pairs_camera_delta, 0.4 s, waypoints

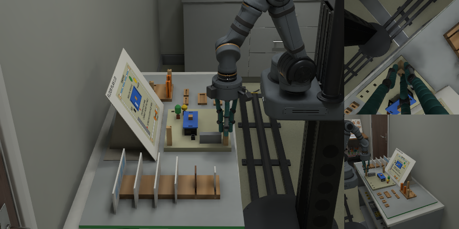R 189 54 1676, 3 88 48, -5 48 -88, 22. Base. Camera 958, -4 -87 -48

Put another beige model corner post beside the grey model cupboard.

position x=-1 y=+0 z=+0 rotation rx=+0.7 ry=+0.0 rz=+0.1 grip=+15 | base forward=+0 left=+0 turn_left=+0.0
